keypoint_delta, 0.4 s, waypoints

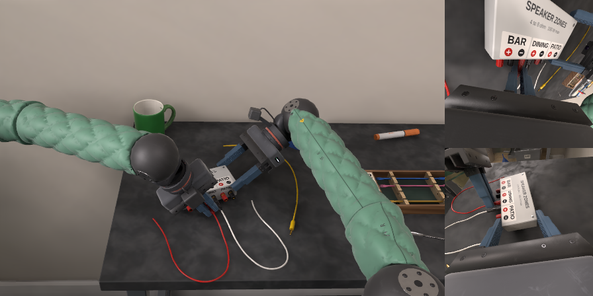R 42 662 762, -75 57 -33, -40 0 91, 70. L -2 676 665, 49 84 22, 77 -54 34, 8. Camera 701, 2 61 79, 100 -4 0

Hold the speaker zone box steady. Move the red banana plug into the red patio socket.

R500499500496502509504501491 L505500487496503496508495501
